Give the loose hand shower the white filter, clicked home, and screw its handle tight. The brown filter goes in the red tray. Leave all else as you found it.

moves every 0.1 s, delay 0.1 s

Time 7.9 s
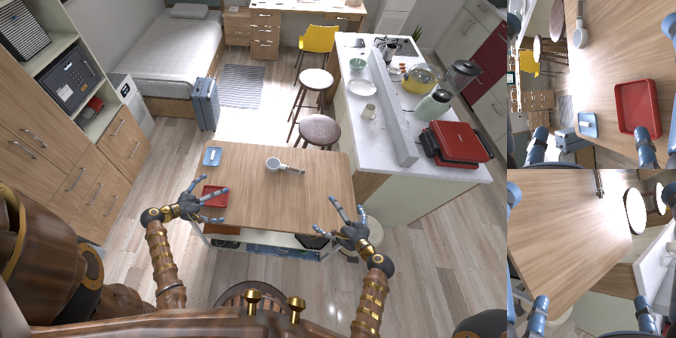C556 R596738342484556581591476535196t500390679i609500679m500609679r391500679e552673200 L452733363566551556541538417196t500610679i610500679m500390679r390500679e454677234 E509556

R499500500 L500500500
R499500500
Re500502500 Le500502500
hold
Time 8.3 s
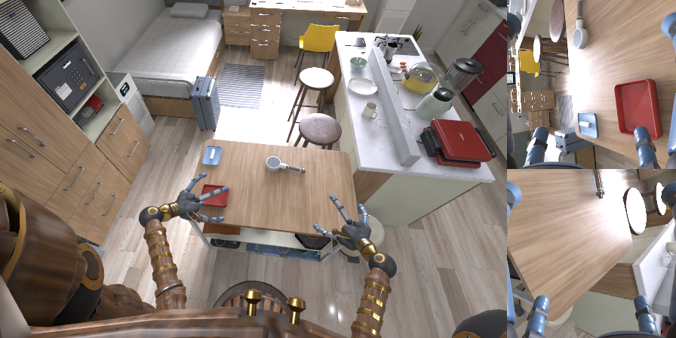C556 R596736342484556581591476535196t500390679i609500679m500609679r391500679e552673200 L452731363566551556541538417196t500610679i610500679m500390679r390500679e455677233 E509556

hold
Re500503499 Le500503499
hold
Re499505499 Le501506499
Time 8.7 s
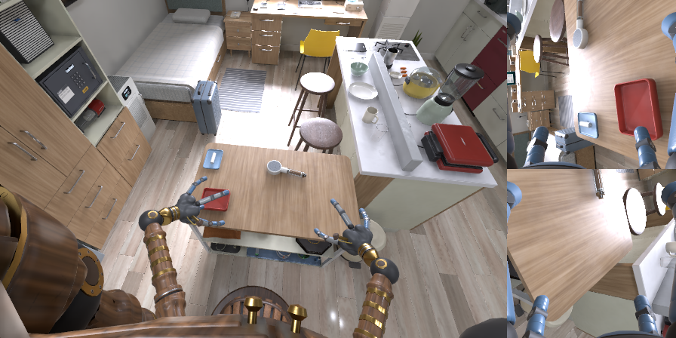C555 R597736341484556581591476534196t500390679i609500679m500609679r391500679e553673199 L453731363566551555540538417196t500610679i610500679m500390679r390500679e455678233 E509555

hold
Re499506499 Le500506499
hold
Re500505499 Le501505500
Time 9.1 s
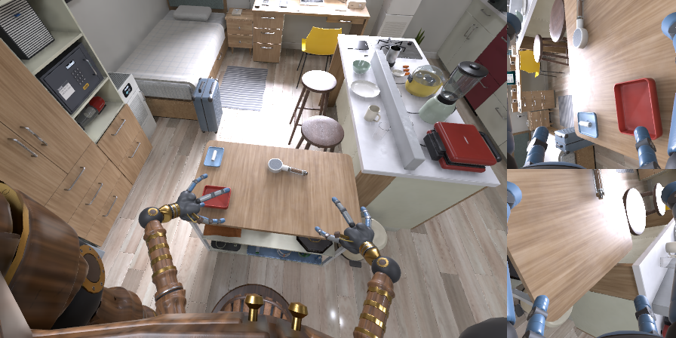C555 R598733341485556581591476534196t500390679i609500679m500609679r391500679e553673199 L454728363566551555540538417196t500610679i610500679m500390679r390500679e456677233 E510556

hold
Re499504499 Le500505500
hold
hold
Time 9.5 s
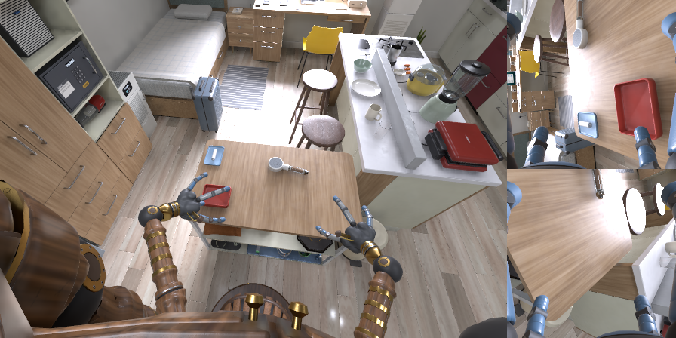C555 R598731341485556582591476533196t500390679i609500679m500609679r391500679e553673199 L455727363567551555540538417196t500610679i610500679m500390679r390500679e457677233 E510556

Re500502499 Le500503500
hold
hold
hold
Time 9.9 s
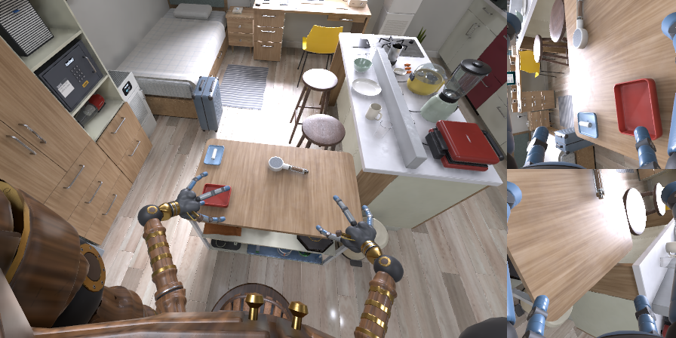C556 R598730341485556582591476533196t500390679i609500679m500609679r391500679e553673199 L455726363567550555540538417196t500610679i610500679m500390679r390500679e457677233 E510556

hold
E496497
E498475
E500442
E502408
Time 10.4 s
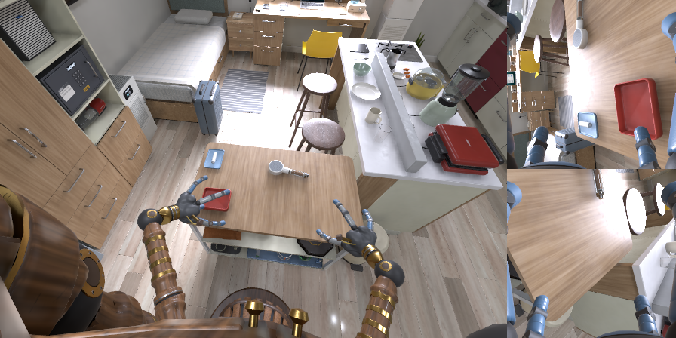C551 R599732340485556582591476533196t500390679i609500679m500609679r391500679e553674197 L455727363567550555540538416196t500610679i610500679m500390679r390500679e457679232 E510551

E504387
E505385
E505402
E504435
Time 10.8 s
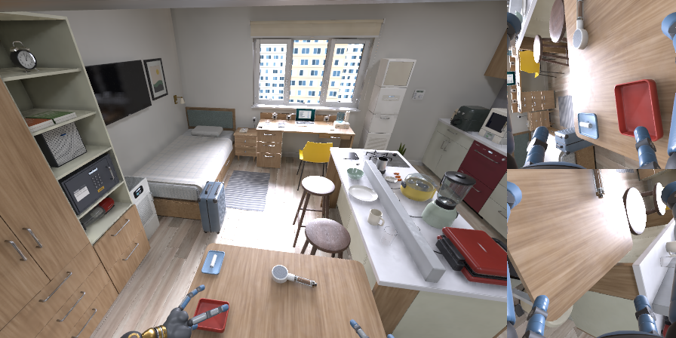C524 R599742336486556582592476532196t500390679i609500679m500609679r391500679e550684194 L456737361567551554538538416196t500610679i610500679m500390679r390500679e455688230 E511524

hold
hold
hold
hold
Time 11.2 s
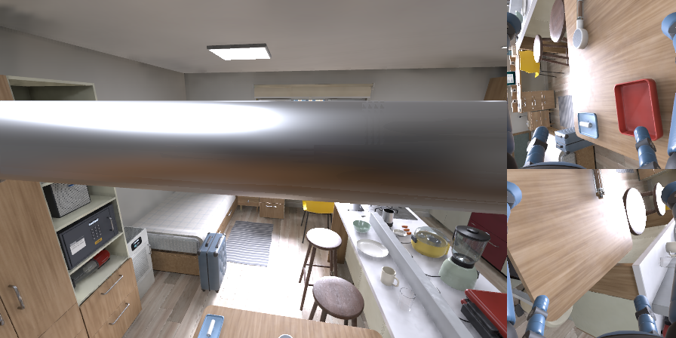C517 R600745335487556582592476531196t500390679i609500679m500609679r391500679e551687194 L457740361568551553538538416196t500610679i610500679m500390679r390500679e455691231 E512517

hold
hold
hold
E495488
E488468
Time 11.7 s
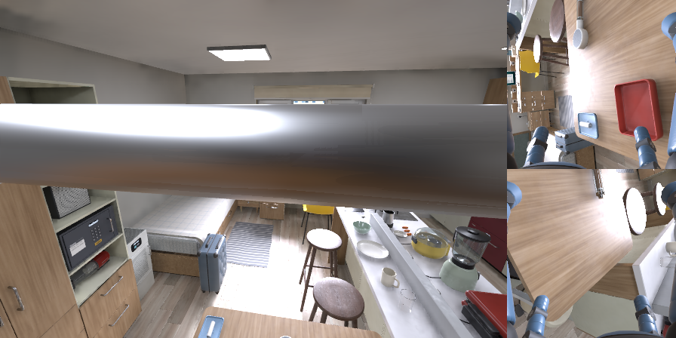C517 R600745335487556582592476531196t500390679i609500679m500609679r391500679e551687194 L457740361568551553538538416196t500610679i610500679m500390679r390500679e455691231 E512517

E482451
E482451
hold
hold
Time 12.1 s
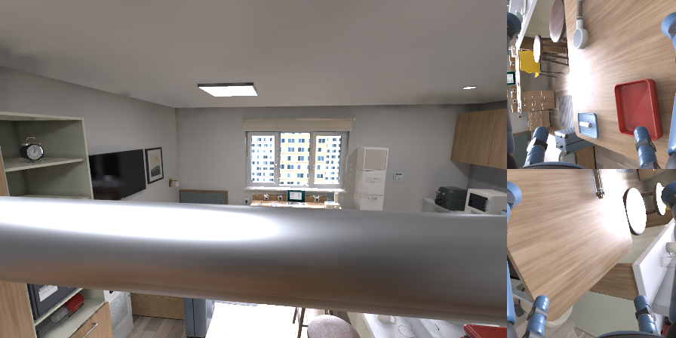C506 R593749342481556581590476537196t500390679i609500679m500609679r391500679e553691198 L448744358564551558544538418196t500610679i610500679m500390679r390500679e455695228 E508507

hold
hold
hold
hold
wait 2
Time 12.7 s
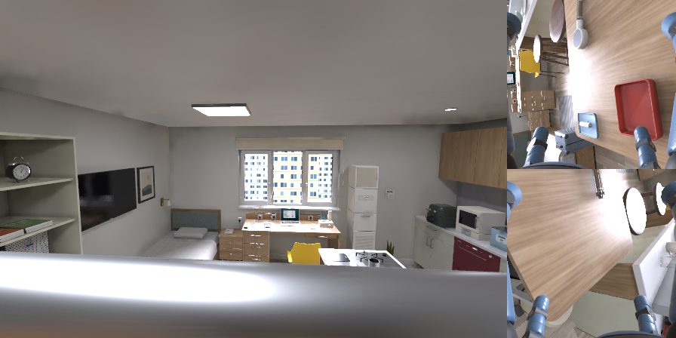C505 R591749344480556581589476539196t500390679i609500679m500609679r391500679e553691199 L447744358563551559545538419196t500610679i610500679m500390679r390500679e455696228 E507505

hold
B500502500
B499511500
B498525500
B498538500
B498548500
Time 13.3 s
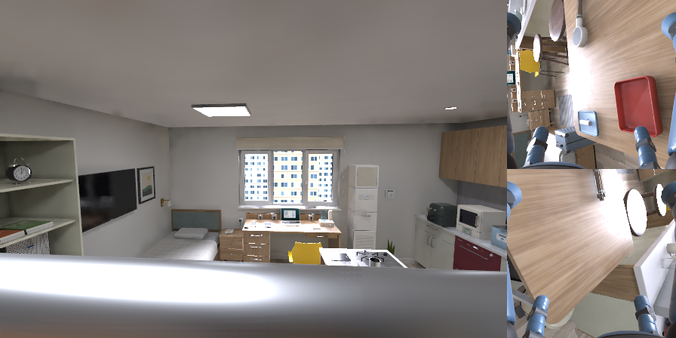C505 R589750344480556581589477539196t500390679i609500679m500609679r391500679e547691199 L445744358563551559544538419196t500610679i610500679m500390679r390500679e449696228 E507505

B498553500
B498553500
B498547500
B498537500
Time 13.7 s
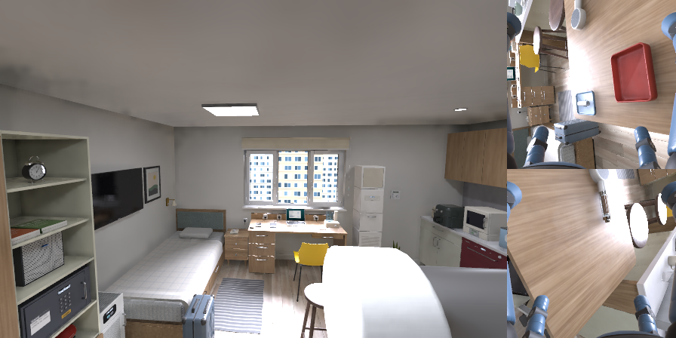C505 R592749344480556580589476539196t500390679i609500679m500609679r391500679e553691199 L448745358563550559545538419196t500610679i610500679m500390679r390500679e455696228 E507505

B499524500
B499510500
hold
hold
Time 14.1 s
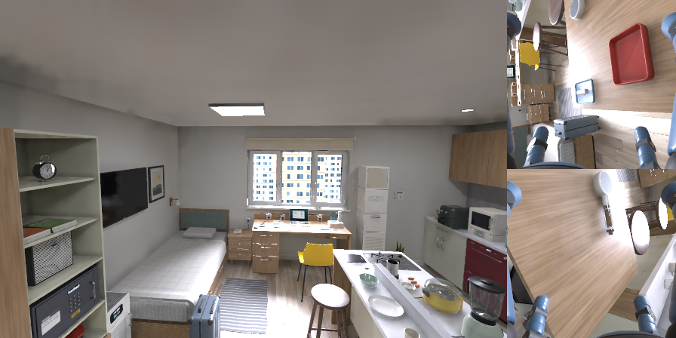C505 R593749343480556581589476538196t500390679i609500679m500609679r391500679e556691199 L448744358564550558545538419196t500610679i610500679m500390679r390500679e458696228 E507505

hold
hold
hold
hold
